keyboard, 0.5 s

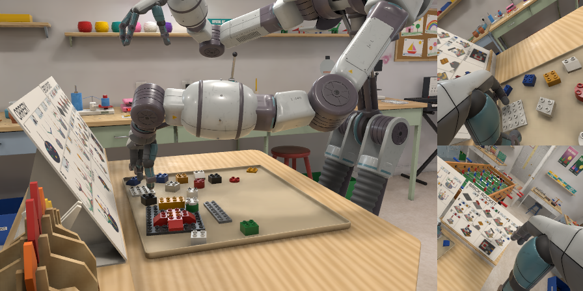R -246 -40 1478, 0 100 0, -90 0 -43, 119, tips 21 -14 152, 30 130 154, 6 130 155. L -207 346 1104, 0 100 0, 50 0 -87, 39, tips 22 -17 146, 22 -97 147, 8 -54 93. Camera 390, 0 22 98, 100 1 0

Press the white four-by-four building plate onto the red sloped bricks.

L> a8 r5 w9 e9 index 0 -1 0
